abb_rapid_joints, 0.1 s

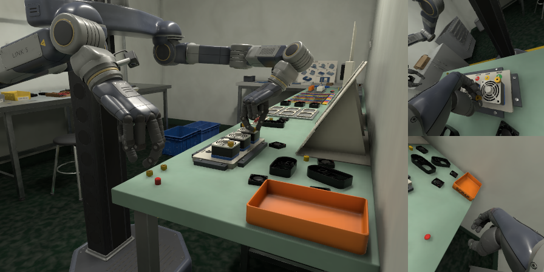R joints 91 76 -77 105 73 -70 11, 449 -416 99, 0 0 -100, 100 -1 0, 23, tips 15 28 125, 23 66 126, 6 66 125, -10 40 66, -21 39 59. L joints 7 87 -88 41 122 -102 -110, 515 33 70, 0 -2 -100, 84 55 -1, 7, tips 15 -36 124, 24 -58 125, 6 -57 124, -10 -43 56, -22 -42 50. Torso joints 476. Base. Camera 774 -791 267, -45 85 -26, 88 47 0
T_ROB_R: MoveAbsJ [91.4,76.3,-76.6,104.6,73.0,-69.6,10.8], vmax, fine, tool0;
T_ROB_R: g_MoveTo 23.1;
T_ROB_R: Set_thumb [14.8,27.7,124.5];
T_ROB_R: Set_index [23.3,66.1,125.7];
T_ROB_R: Set_middle [6.5,65.6,125.2];
T_ROB_R: Set_ring [-9.5,40.0,66.2];
T_ROB_R: Set_little [-21.4,39.2,59.5];
T_ROB_L: MoveAbsJ [7.4,87.4,-88.2,40.8,122.0,-102.4,-110.1], vmax, fine, tool0;
T_ROB_L: g_MoveTo 6.5;
T_ROB_L: Set_thumb [14.8,-36.0,124.1];
T_ROB_L: Set_index [23.7,-58.0,125.4];
T_ROB_L: Set_middle [5.9,-57.1,124.2];
T_ROB_L: Set_ring [-9.7,-43.1,55.6];
T_ROB_L: Set_little [-22.1,-41.9,50.4];
Set_torso [476.1];
Set_base [0.0,0.0,0.0];

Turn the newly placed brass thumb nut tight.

T_ROB_R: MoveAbsJ [91.4,76.4,-76.5,104.6,73.1,-69.7,10.9], vmax, fine, tool0;
T_ROB_R: g_MoveTo 22.8;
T_ROB_R: Set_thumb [14.4,27.8,124.5];
T_ROB_R: Set_index [23.3,66.0,125.7];
T_ROB_R: Set_middle [6.3,65.4,125.2];
T_ROB_R: Set_ring [-9.6,40.1,66.2];
T_ROB_R: Set_little [-21.3,39.3,59.4];
T_ROB_L: MoveAbsJ [-1.8,88.9,-91.8,30.2,118.4,-113.1,-129.6], vmax, fine, tool0;
T_ROB_L: g_MoveTo 0.0;
T_ROB_L: Set_thumb [16.7,-49.2,119.9];
T_ROB_L: Set_index [22.2,-50.5,122.8];
T_ROB_L: Set_middle [6.0,-53.4,122.7];
T_ROB_L: Set_ring [-9.9,-42.4,55.8];
T_ROB_L: Set_little [-21.5,-41.1,50.9];
Set_base [-0.1,0.1,0.0];
